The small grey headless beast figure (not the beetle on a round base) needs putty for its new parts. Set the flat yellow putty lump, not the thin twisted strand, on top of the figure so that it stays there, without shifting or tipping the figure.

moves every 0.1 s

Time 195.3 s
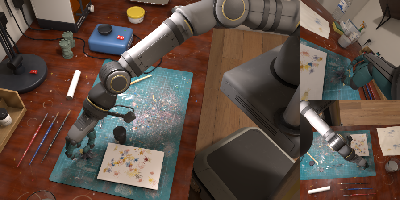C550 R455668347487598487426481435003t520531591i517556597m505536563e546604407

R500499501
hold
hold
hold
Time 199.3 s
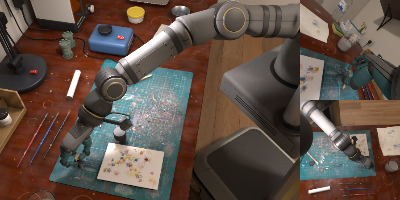C550 R454667341487598487426481435003t520531591i517556597m505536563e546608401

R500501504
R500501504
hold
hold
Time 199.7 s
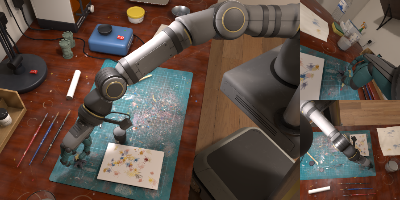C550 R453668342487598487426481435003t520531591i517556597m505536563e545608401

hold
R501499501499496503500
R501499501498491507500
R501499501497488509500
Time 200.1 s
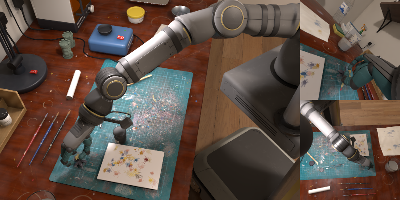C550 R453668342483598486431478431003t520531591i517556597m505536563e545608403

R501499501497486510500
R501499501498486508500
R501498501500486507500
R501499501501486505500
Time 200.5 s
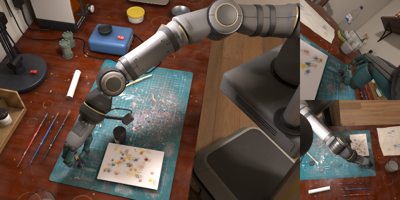C550 R453668342477596481444471422003t520531591i517556597m505536563e544612408

R501499501502486505500
R501499501502486504500
R502499500502486504500
R502499500502490503500
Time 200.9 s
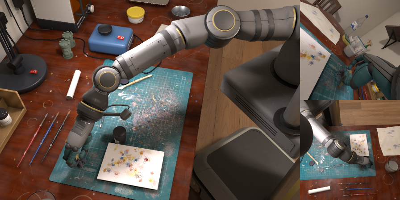C550 R453667342476595480458471414003t520531591i517556597m505536563e544617407

hold
hold
R501499501
hold
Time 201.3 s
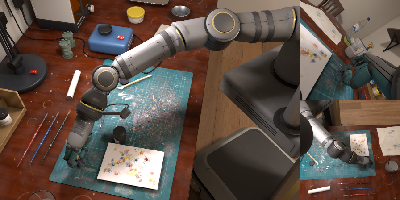C550 R454667342476595480461472412003t520531591i517556597m505536563e544618406

hold
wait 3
R501499501500496503500
R501499500501493506500
R501499500503490508500
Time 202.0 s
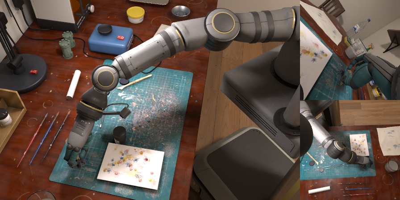C550 R454667341474594479464471411003t520531591i517556597m505536563e544618406

R501499500504490508500
R501499500506493506500
R501499499508497504500
R501499499509500502500t501500500i500499500
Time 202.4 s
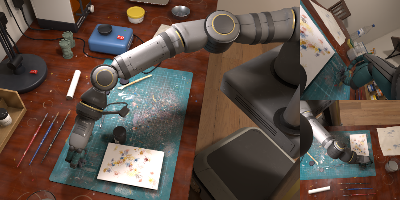C550 R453667341469593483474474407003t520531591i517556597m505536563e544619404

R501499499509502502500
R501499501507502501500
R501499501
hold
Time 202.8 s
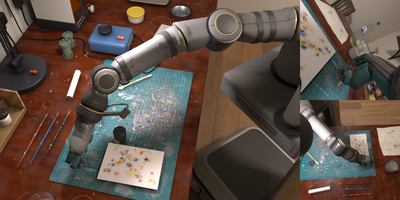C550 R453667341467594491473481406002t521531591i517555597m505536563e544616403

Rt499500500
hold
hold
R501499500503503500500
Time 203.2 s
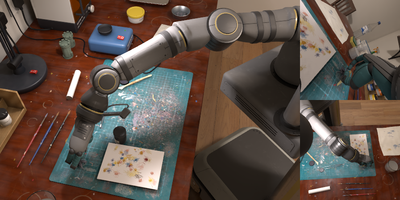C550 R454667341467594491473482406002t520531591i517555597m505536563e544616403

R501499500505507499500
R502499500507510499500
R502498500507511499500
R502498499508511498500
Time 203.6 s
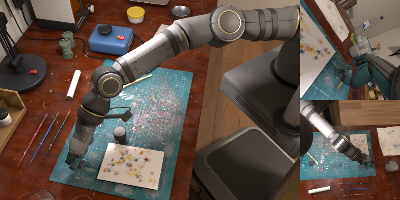C550 R454667341468595500464488407002t520531591i517555597m505536563e545612402

R502498499508511498500
R501498499508512498500
R501498499507512498500
R501498499507512498500
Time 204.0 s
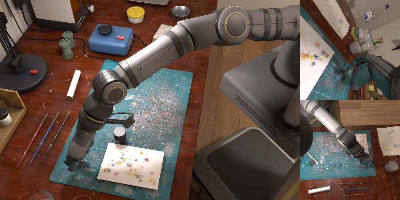C550 R454667341471595512453497412002t520531591i517555597m505536563e546609396

R501498499507511497500
R501498500505508498500
hold
Ri500501501
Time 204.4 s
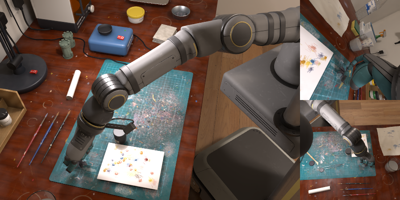C550 R454667341475595520444503417002t520531591i517555597m505536563e547610391

hold
hold
Ri500501501
R501499500t494497500i498495495
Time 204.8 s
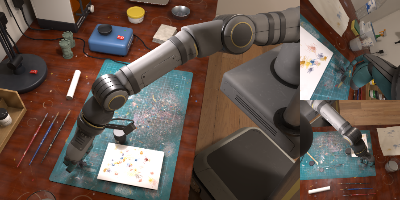C550 R454666341475595521444503417003t520531591i517556598m505536563e547609391

Rt494495500i498497494
R502500498499499501500
R502500498497499502500
R502500498496498503500
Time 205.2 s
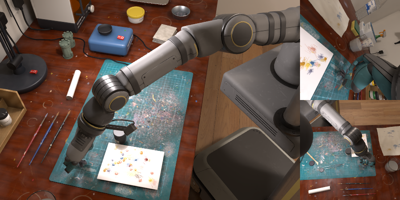C550 R455667340475595520444502417006t515527591i515553592m505536563e547609392

R502499497495498503500
R503499497495498503500
R502499499495498503500
R502499500494498504500
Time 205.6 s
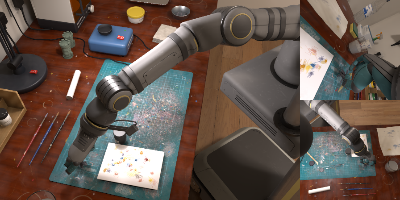C550 R455667339471595514446496416006t514526591i515553592m505536563e547606395

R501499502494496504500
R501500504493494504500
R500500505493493504500
R500500506492492504500
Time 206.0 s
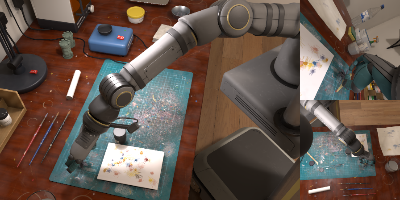C550 R455667339467594507450489414006t514526591i515553592m505536563e546605400

R500500506493492504500
R500500506493492504500
R499499505495493503500
R500500505497493501500
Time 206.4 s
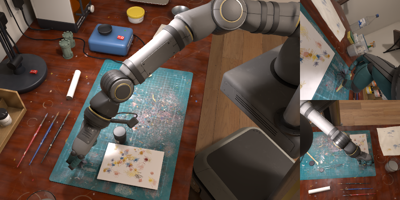C550 R455667341462593497459480411006t514526591i515553592m505536563e545607407

R499500504499494501500
R500501504500495500500
hold
hold
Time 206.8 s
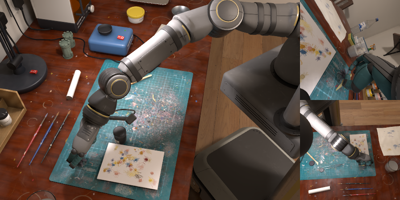C550 R454667341462592494464479409006t514526591i515553592m505536563e545610409

hold
hold
hold
R500499501499501501500
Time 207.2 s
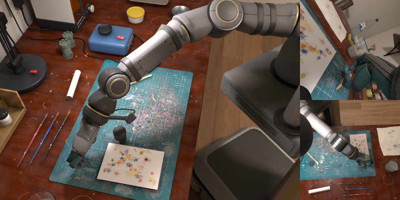C550 R454667342462592494465479409006t514526591i515553592m505536563e545610409

R500499502498502501500
R500500502498503501500
R501500502499503500500
R500500501501504499500
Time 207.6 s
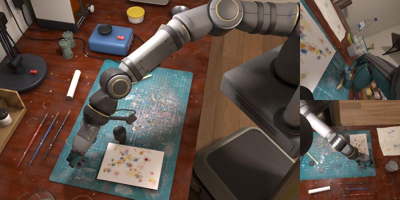C550 R454668342461592493463478410006t514526591i515553592m505536563e545610410

R500500500504504498500
R500500500505504497500
R500499500505503497500
R500498500504502498500
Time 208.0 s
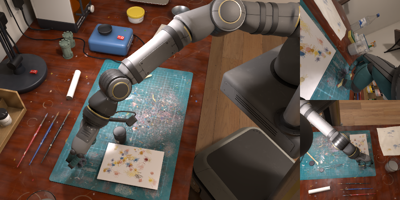C550 R454668342464593499458482411006t514526591i515553592m505536563e545608406

hold
hold
R501499501
hold
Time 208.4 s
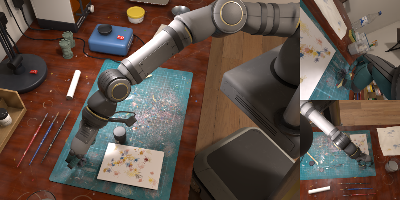C550 R454668342465594501457485411006t514526591i515553592m505536563e545608405

hold
hold
hold
R500500501502501499500
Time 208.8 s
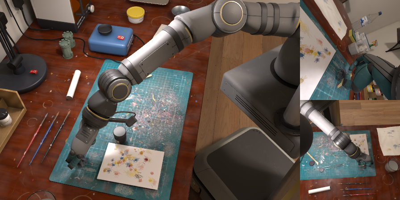C550 R454668342465594501458485411006t514526591i515553592m505536563e545607405

R500500501504501498500
R500500500505502497500
R500499500505502497500
hold
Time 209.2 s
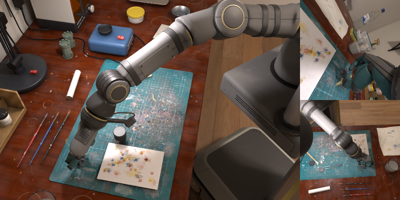C550 R454668342467594506456490411006t514526591i515553592m505536563e545608402

hold
hold
hold
hold
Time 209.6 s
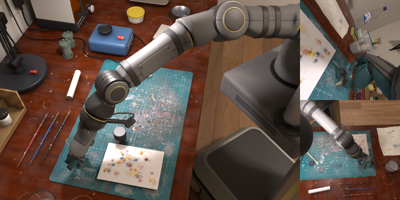C550 R454668342468594507455492411006t514526591i515553592m505536563e546608401

R502499502495498503500t500503500i500497500
R503498503491497505500t500502499i500498499m500500499
R503497504486499506500t500503499i500497499m500500498
R502497504485503504500i500498499m500500497
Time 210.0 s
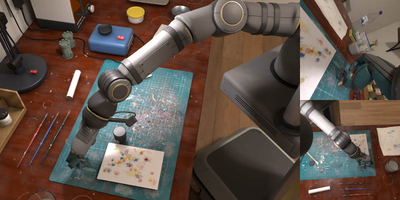C550 R454668342464593500457484411003t514528590i515551591m505536562e545607406

R502498503487510501500m500500497
R501499502491516498500t500499500i500501500m500500502
R500499501493519496500t500501500i500498500m500500501
R500499501494521495500i500499501m500500502
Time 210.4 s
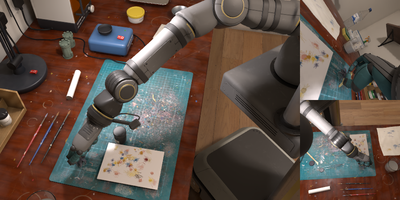C550 R455668342464593494446474420002t514529590i515550591m505536561e546603407

R499498502494522494500i500499500
R500498502495522494500
R499498502495522494500
R499498501495522494500
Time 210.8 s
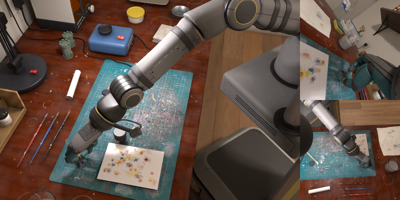C550 R455668343470595496427474437000t514530590i515549591m506536562e549597397

R499497501495523494500
R499497501495523494500
R499497501495523495500
R500498501495522495500
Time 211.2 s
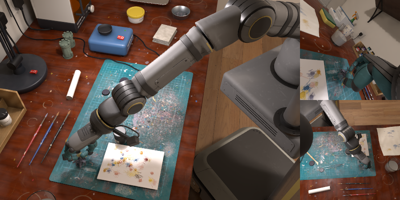C550 R454668343476597497412477458000t514530590i515549591m506536562e554595386

R500498501494522495500
R500498501494521496500
R500498501496516497500
hold
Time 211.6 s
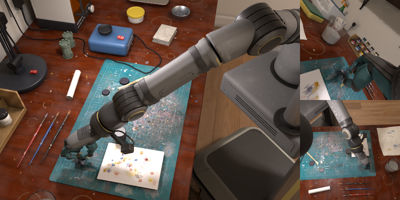C550 R454668343480598496404479480000t514530590i515549591m506536562e557597377

R501499501
hold
hold
hold
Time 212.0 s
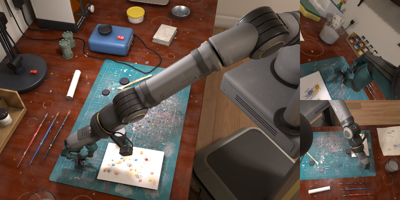C550 R455668343480598497403480484000t514530590i515549591m506536562e558597376

hold
hold
hold
R500498501
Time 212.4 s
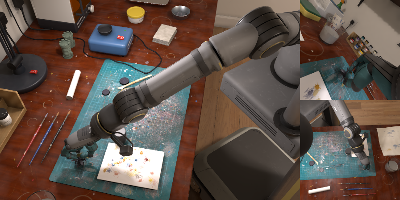C550 R455668343480598497403480484000t514530590i515549591m506536562e558597376

R500497501500499500500
R500497501500495500500
R500497501500490500500
R500498501499484500500
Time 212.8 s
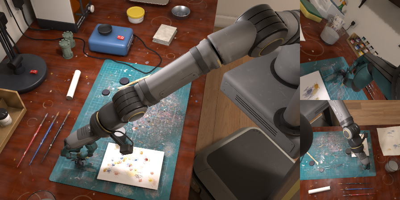C550 R454667343480598496404480480000t514530590i515549591m506536562e557597378

R499498501500479500500
R498497500501476501500
R498495499503475502500
R499496500504474503500
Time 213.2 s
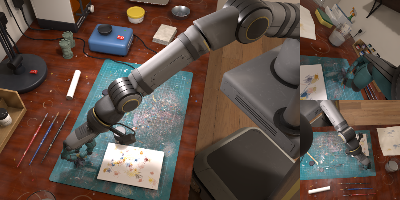C550 R454667343481598493412480458000t514530590i515549591m506536562e551597389

R499497500504474503500
R500498500503475503500
R499498501502477503500
R500499501502481503500
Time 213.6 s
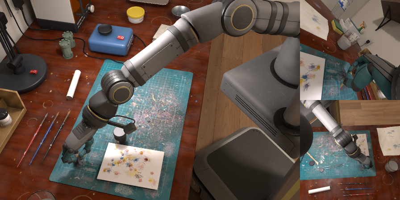C550 R454667342480598493427480434000t514530590i515549591m506536562e547602399

R500500502501486503500
R500501502501491502500
R500501503
R500501503
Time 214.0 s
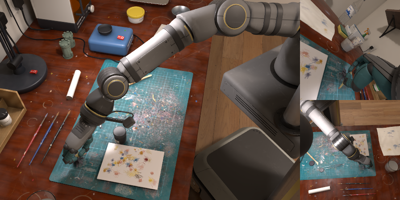C550 R454667342479597491437480425000t514530590i515549591m506536562e546606402

hold
R500500502
hold
hold
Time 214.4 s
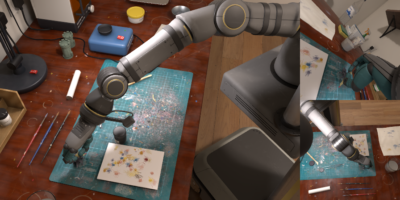C550 R454668343479597491437480425000t514530590i515549591m506536562e546606402

hold
hold
R501499501501497502500
R501498500502494503500
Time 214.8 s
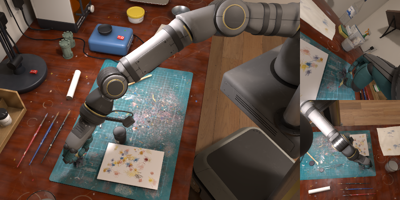C550 R454668343479597491437480425000t514530590i515549591m506536562e546606402

R502497500504489506500
R502497499506485508500
R503498499507482509500
R503499499508480510500
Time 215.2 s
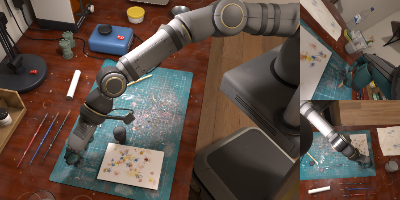C550 R454667342472596494453481414000t514530590i515549591m506536562e545607404

R502499500508480510500
R502499500507481510500
R502500500506484509500
R502500501506488507500
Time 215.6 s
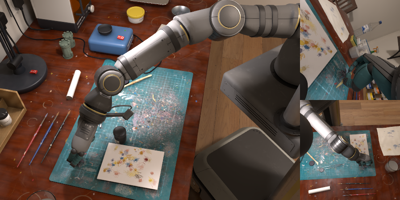C550 R454667342463593495473484405000t514530590i515549591m506536562e545610405

R502501502505493505500
R501501502504497504500
hold
hold
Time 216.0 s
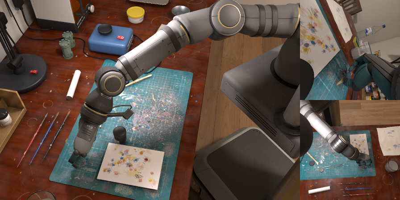C550 R454668342459591497477487403000t514530590i515549591m506536562e545610405

hold
hold
hold
R502498500499496500500
R502497499499492500500
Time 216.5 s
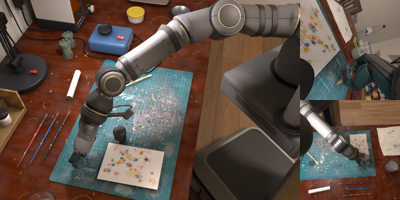C550 R454668342459591497478487403000t514530590i515549591m506536562e545610405

R503497499498488500500
R504497498497487501500
R504499499498489500500
R504500499
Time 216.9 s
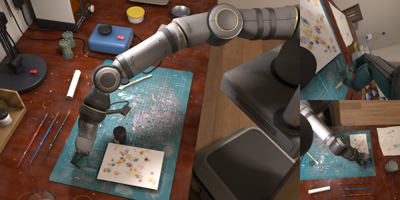C550 R455667341460591490490485402000t514530590i515549591m506536562e544614405

R502501500499497499500
R501501500499501498500
R500501501499507497500
R499500502499512495500
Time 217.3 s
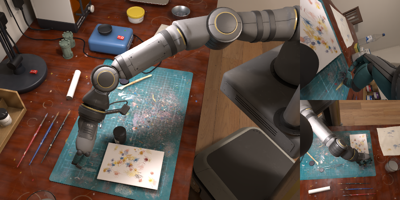C550 R455668341461592489491484402000t514530590i515549591m506536562e544615404

R499499502499517495500
R498499502498520494500
R498499502498522494500
R498499502498522494500
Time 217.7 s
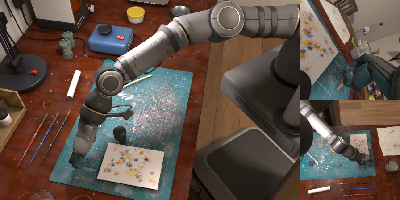C550 R455668342466594495471484406000t514530590i515549591m506536562e545611405

R498499502498520495500
R499499502499516496500
R499499503500511497500
hold
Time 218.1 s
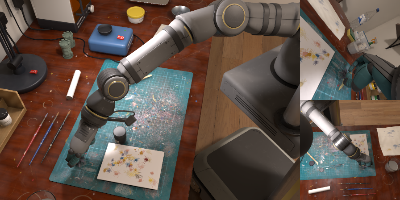C550 R455668342470595499452485413000t514530590i515549591m506536562e546606402

hold
R500498501
hold
hold
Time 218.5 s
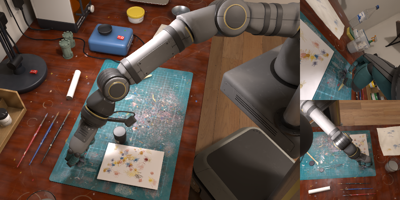C550 R454668342471596500450485414000t514530590i515549591m506536562e546606402

hold
hold
R501499501499500500500
R501500502496499501500
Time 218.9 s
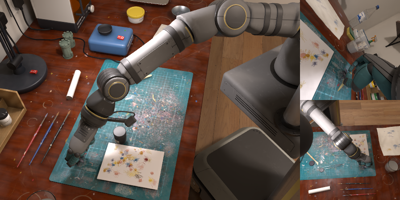C550 R454668342471596500450485414000t514530590i515549591m506536562e546606402

R500500503492498501500
R499501504488498501500
R499501504487497501500
R500501504487498502500
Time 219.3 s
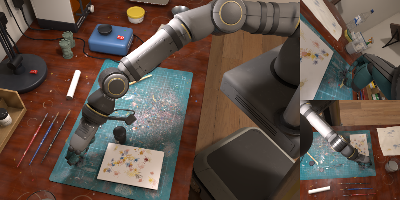C550 R454668343470595490452476415000t514530590i515549591m506536562e545608407

R499500504489498502500
R500500503492499502500
R500500503
hold
